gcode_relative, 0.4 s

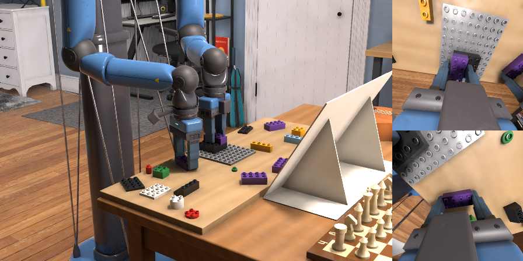R 334 -138 37, 0 0 -100, 93 -36 0, 63. L 316 18 61, 1 0 -100, -1 -100 -1, 41. Base. Camera 1198 -1174 561, -59 74 -31, 78 62 -1

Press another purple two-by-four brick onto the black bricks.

T1 G91 G1 X-0.6 Y1.6 Z14.3 A0.0 B0.0 C0.0 S52.7
T2 G91 G1 X-0.1 Y-0.2 Z14.6
